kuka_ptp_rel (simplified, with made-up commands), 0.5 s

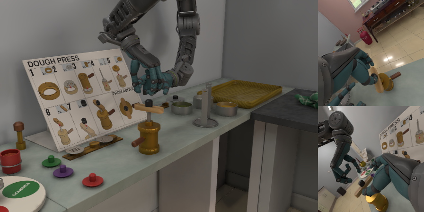R joints -20 24 -59 96 58 34 20, 240 76 945, 32 92 -24, 95 -29 13, 72, tips 15 3 125, 24 91 126, 6 90 125, -10 40 66. L joints 63 33 -104 109 81 -101 -143, 285 163 968, -2 0 -100, 71 -71 -2, 36, tips 15 -21 124, 24 -72 125, 6 -72 125, -10 -41 66. Torso joints 555. Base. Camera 530 1165 1215, -27 -92 -28, -96 28 1

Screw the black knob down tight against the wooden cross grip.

R: PTP_REL {A1 -0.16, A2 0.11, A3 0.08, A4 0.25, A5 0.07, A6 -0.08, A7 -0.15}
R: GRIP(72.1)
L: PTP_REL {A1 4.06, A2 3.23, A3 0.39, A4 -4.27, A5 1.35, A6 -0.76, A7 -8.59}
L: GRIP(36.5)
SET_torso({t1 -0.9})
